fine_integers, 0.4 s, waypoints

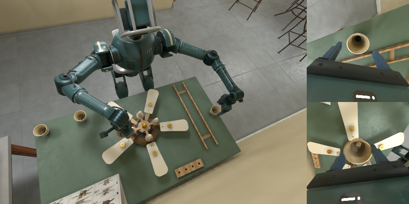R 520 -231 273, -1 0 -100, -89 -45 1, 74. L 556 466 112, 0 0 -100, 85 -53 0, 91. Base. Camera 715 -228 1024, -36 25 -90, 37 92 11
52025,-23111,27255,26682,-16483,-168,7377,55597,46622,11246,-27446,-15193,-32,9106,0,0,0

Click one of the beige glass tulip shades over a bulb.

57780,-9709,28626,26722,-16507,-122,6402,55606,46606,11294,-27453,-15196,-24,9107,-1,-3,1
